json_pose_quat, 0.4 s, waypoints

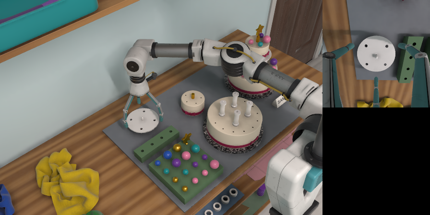R 694 67 72, 0 0 -100, -88 48 0, 154, tips 0 -83 200, 72 41 200, -72 41 200. Camera -177 645 1158, 56 -44 -71, -65 -76 -4
{"arm": {"position": [0.694, 0.067, 0.072], "rotation": [0.001, 0.508, -0.861, 0.001], "gripper": 0.154, "thumb": [0.000, -0.083, 0.200], "index": [0.072, 0.041, 0.200], "middle": [-0.072, 0.041, 0.200]}}

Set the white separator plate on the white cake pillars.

{"arm": {"position": [0.694, 0.067, 0.046], "rotation": [0.000, 0.508, -0.861, 0.001], "index": [0.073, 0.041, 0.200]}}
